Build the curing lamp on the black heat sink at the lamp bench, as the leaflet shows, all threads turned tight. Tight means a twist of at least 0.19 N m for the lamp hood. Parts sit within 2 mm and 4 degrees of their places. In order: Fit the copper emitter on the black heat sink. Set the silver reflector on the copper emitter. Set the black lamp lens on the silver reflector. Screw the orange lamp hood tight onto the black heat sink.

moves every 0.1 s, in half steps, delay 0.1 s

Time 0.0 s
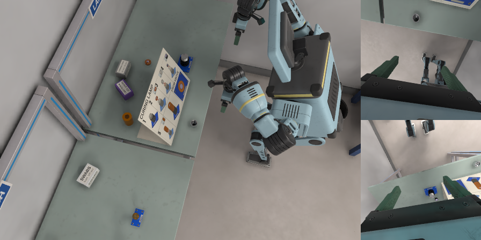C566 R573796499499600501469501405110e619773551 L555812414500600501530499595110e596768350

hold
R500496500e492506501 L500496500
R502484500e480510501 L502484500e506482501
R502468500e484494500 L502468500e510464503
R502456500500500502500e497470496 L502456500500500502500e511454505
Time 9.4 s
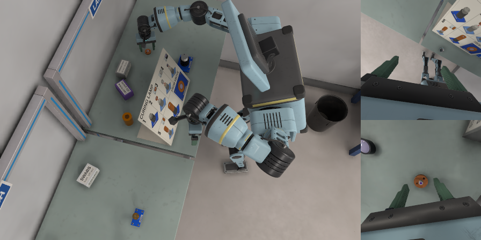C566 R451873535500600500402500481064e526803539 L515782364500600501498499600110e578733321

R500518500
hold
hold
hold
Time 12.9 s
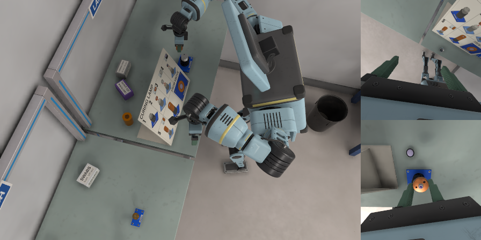C566 R501847517499600500506500600038e557785569 L515782364499600501498499600110e578733321

R524524492500540500500
R509522498498528500500
R502516498498514500500
R500508500500506500500
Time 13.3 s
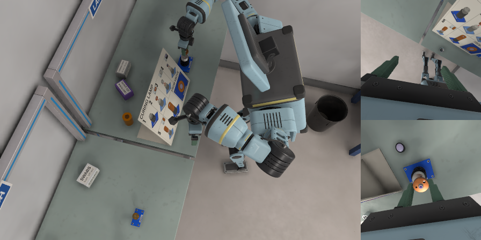C566 R507852514500600500536500593038e559787570 L515782364500600501498499600110e578733321

R500502500
hold
hold
R499506496
R498512491
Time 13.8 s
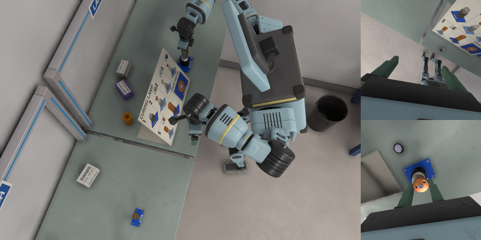C566 R507853514500600500538500592038e559787570 L515782364500600501498499600110e578733321

R498512491
R499508496
R500504498
hold
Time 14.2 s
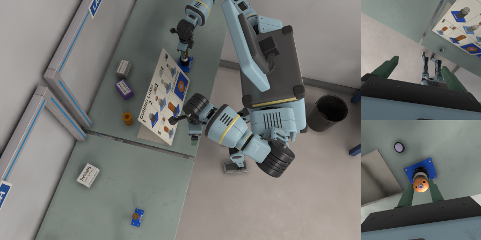C566 R507855513500600500538500592038e557788570 L515782364500600500498499600110e578733321

R500500500
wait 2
R498504500
R498510500
R500510500
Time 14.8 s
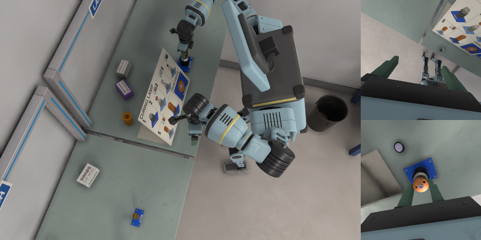C566 R507856513500600500538500592038e557788569 L515782364500600500498499600110e578733321

R500508500
R500508500
R500508500
R500508500
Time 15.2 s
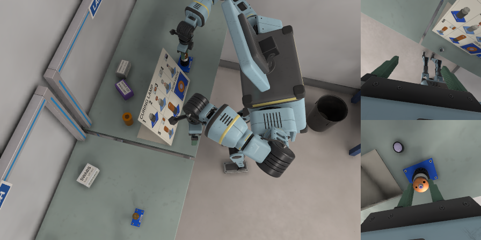C566 R507858513500600500538500592038e557789569 L515782364500600501498499600110e578733321

R500506500
hold
R500504500
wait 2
R500504500500500500526
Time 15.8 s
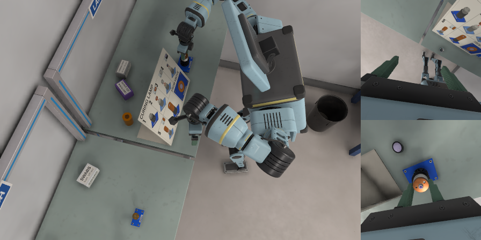C566 R507859513499600501538500592038e556789569 L515782364500600501498499600110e578733321

hold
hold
hold
hold
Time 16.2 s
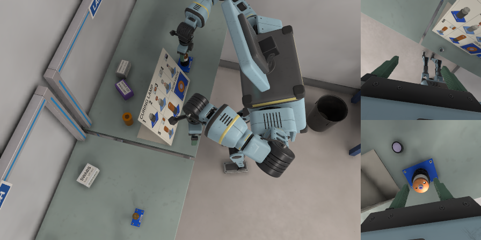C566 R506860513499600501538499592064e556789569 L515782364500600500498499600110e578733321

hold
R501484496
R502466488e498480498
R505460456500504500500
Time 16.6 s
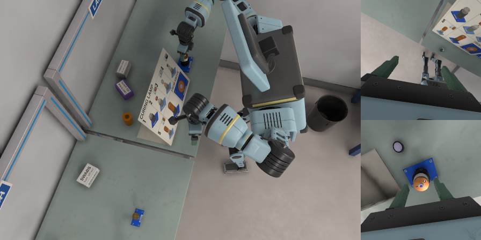C566 R507858512499600501538500592064e556789569 L515782364500600500498500600110e578733321

R509464422500508498500
R511476400500508498500
R513492392500508500500e430474439
R515502391498510500500e429476427
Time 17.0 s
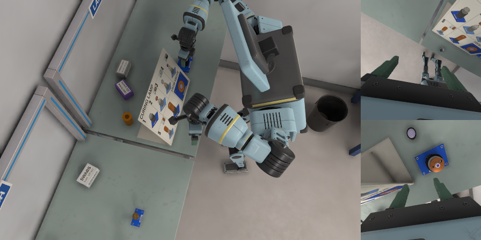C566 R508851494500600501543499590064e547783562 L515782364500600500498500600110e578733321

R515506391498510500500
R513510391498510498500
R513512391498510498500
R513512391498510500500
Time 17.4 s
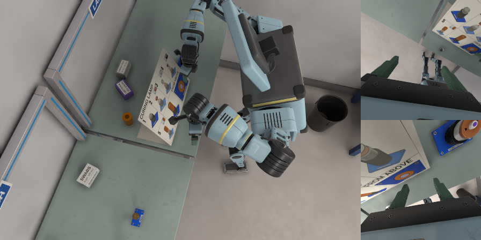C566 R511852470500600501550499587064e532780545 L515782364500600500498500600110e578733321

R515516393500510500500e450498401
R513516392500510500500
R513516391498510500500
R513516391498510500500
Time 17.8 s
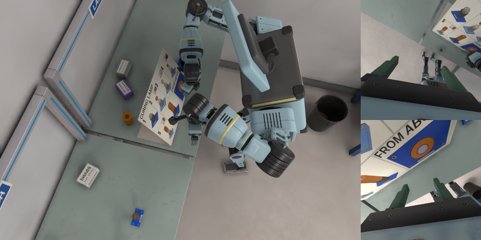C566 R514856446500600501557499582064e520780523 L515782364500600500498500600110e578734321

R515518393500510500500
R515520395500510500500
R513524401498508500500
R510528420498508500500
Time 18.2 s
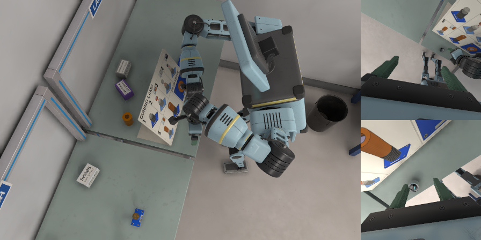C566 R517860423500600501563499578064e515784499 L515782364500600500498500600110e578733321

R507532442500508500500
R504530470500506500500e503512466
R500522490498504502500
R498512500
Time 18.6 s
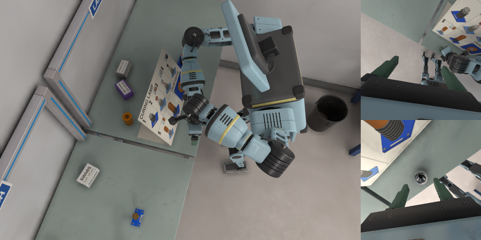C566 R518866412501600501566499575064e516789485 L515782363500600500498500600110e578734321

hold
R500500500500500500500
hold
R500502500
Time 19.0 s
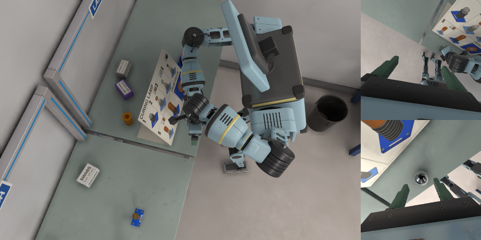C566 R518867412500600500567500574064e516789485 L515782364500600500498499600110e578734321

R497512504
R497524506
R499532504
R502536502
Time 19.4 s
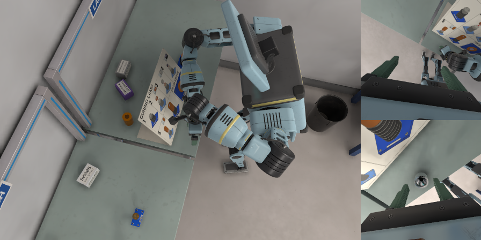C566 R517871413500600500567500574064e515791485 L515782364500600501498499600110e578734321

R500530500
R500520500
R500510500
hold
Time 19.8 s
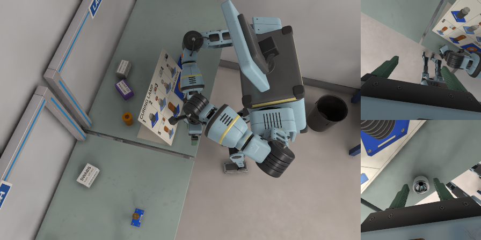C566 R517877413500600500567500574064e515794484 L515782364500600501498499600110e578734321

hold
R500500500500500500469
hold
hold
hold
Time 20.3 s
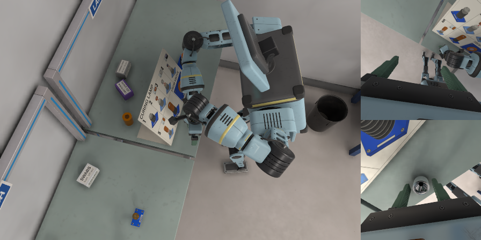C566 R517877413500600500567500574048e515795484 L515782364500600501498499600110e578734321

hold
hold
R500500500500500500492
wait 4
R500484502
R498466508
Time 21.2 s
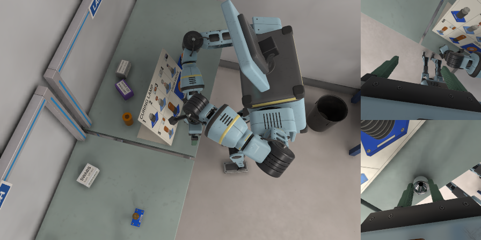C566 R517877413500600500567500574038e515795484 L515782364500600501498499600110e578734321

R497448528
R494438554
R489442577
R489454589
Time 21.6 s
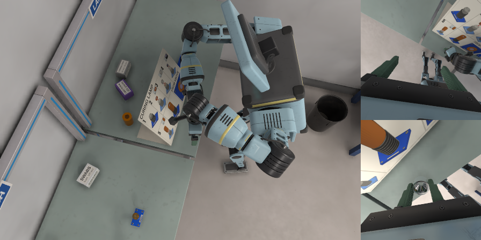C566 R517866419500600500567500574038e515788492 L515782363500600501498499600110e578734321

R489462596
R489464598e520468598
R487464597502500500500
R487464597
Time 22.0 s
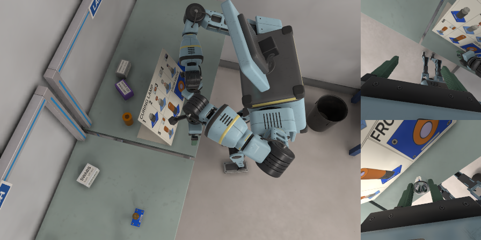C566 R514856442500600499567500574038e518781514 L515782364499600501498499600110e578734321

R489466598
R487464597
R487468597e550484587
R487472599
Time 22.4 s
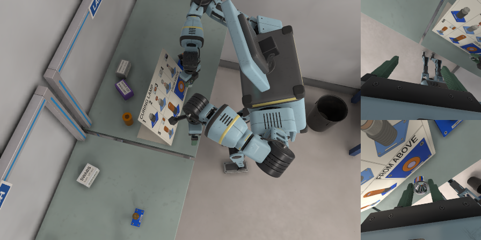C566 R512848464500600500567500574038e526777535 L515782364500600501498499600110e578733321

R489476600
R488482602502500500500
R486490603
R486494603e567512564
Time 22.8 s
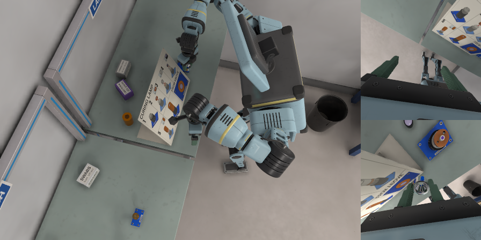C566 R510844486500600500567500574038e539777553 L515782364499600501498499600110e578734321

R487500599
R488506591502500502500
R491518576
R493524556
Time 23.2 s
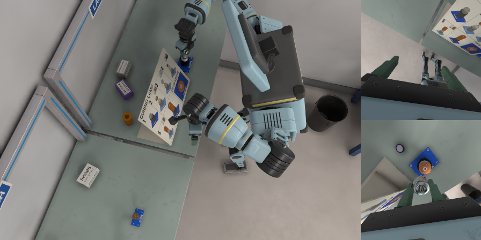C566 R507844507500600500567500574038e554782566 L515782364500600501498499600110e578733321

R496524530
R498518508
R500510500500500500500
hold
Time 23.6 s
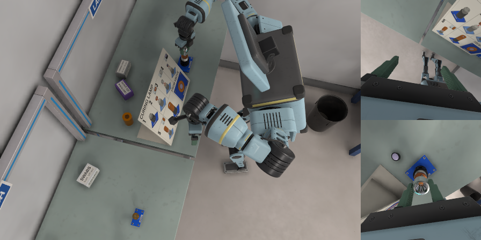C566 R507849513500600500567500574038e558785570 L515782364500600501498499600110e578733321

R500500500
hold
hold
R498508498
R498514498
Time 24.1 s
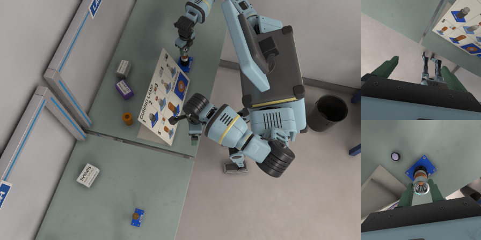C566 R507849513500600500567500574038e558785570 L515782364500600501498499600110e578733321

R498516500
R500514500
R500512500
R500510500
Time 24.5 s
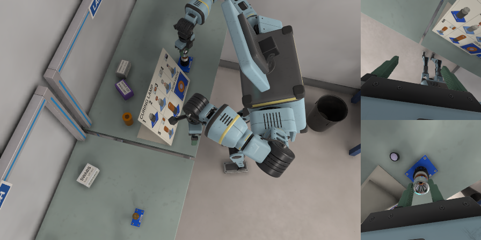C566 R506853513500600500567500574038e557787569 L515782364500600500498500600110e578733321

R500508500
R500508500
R500508500
R500506500
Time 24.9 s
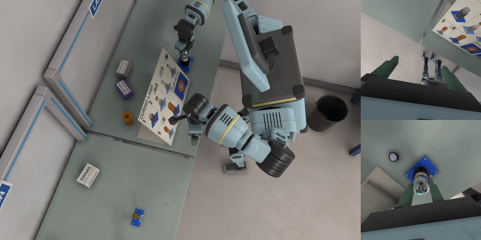C566 R506855513500600500567500574038e557787569 L515782364500600500498499600110e578733321

hold
hold
R500504500500500500520
hold
hold
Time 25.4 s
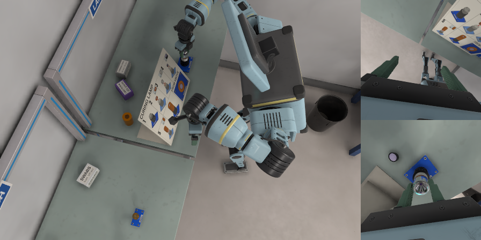C566 R506855513500600500567500574046e557788569 L515782364500600501498499600110e578733321

hold
hold
hold
R500484500
R497468506e507484504
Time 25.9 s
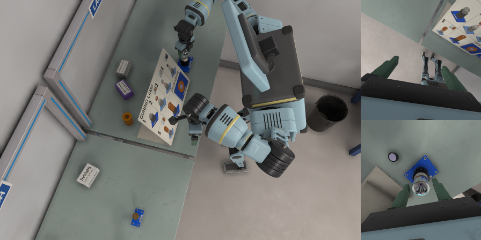C566 R506855513500600500567500574058e557788569 L515782364500600501498499600110e578733321

R484456528500506500500
R466456548500512500500
R446482555500518500500
R432514546500524500500
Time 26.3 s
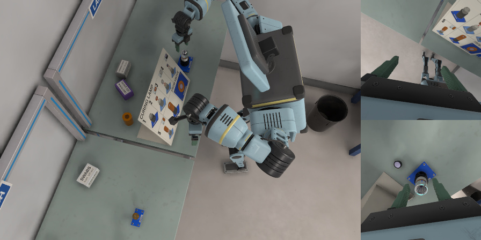C566 R503847518500600500570500571058e559785570 L515782363499600501498499600110e578734321

R427540506500524498500
R431554466500520500500
R441560448500516500500e430506450
R450560445500514500500
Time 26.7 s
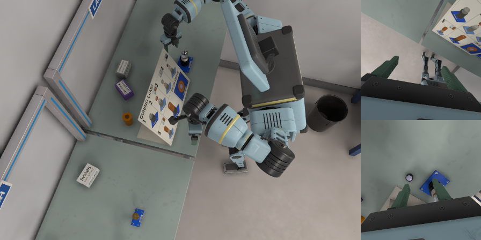C566 R486855520501600500582500557058e550787565 L515782364500600500498500600110e578734321

R464554456500514502500
R477550471500514502500
R489536486500510500500
R497524495500506500500
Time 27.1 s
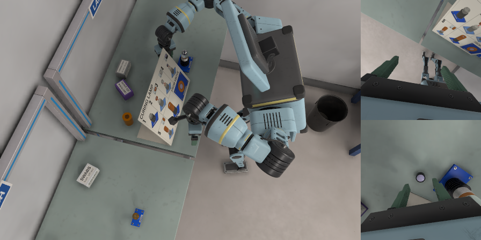C566 R479866512500600500588500548058e539790556 L515782364500600500498500600110e578733321

R500512500
hold
hold
hold
R500510502
